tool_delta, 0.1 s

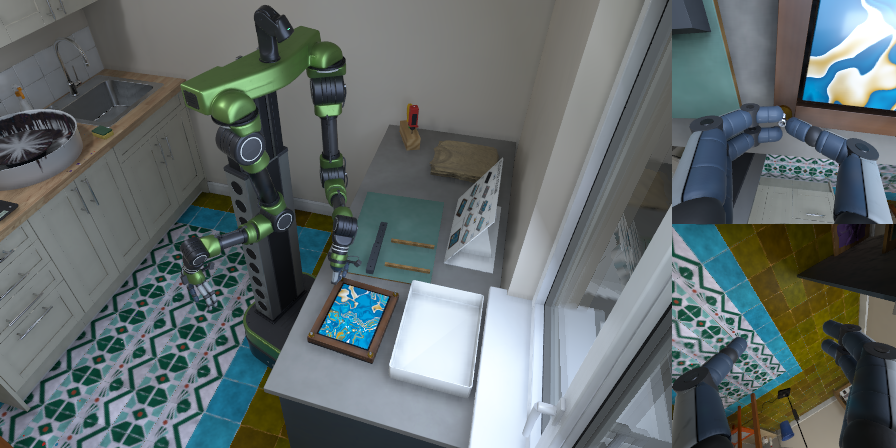R -526 1367 1106, 18 94 -29, 76 -32 -57, 84, tips 0 -51 146, 12 50 147, -12 50 147. L -32 1401 1237, 1 100 9, -38 9 -92, 2, tips 0 10 130, 12 -9 131, -12 -8 130. Base. Camera 1443, -2 67 74, 100 3 0

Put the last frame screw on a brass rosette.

R500500500500500500501t500500500i500500500m500500500 L500500500500500500498t500499500i500501499m500500500 B500500500
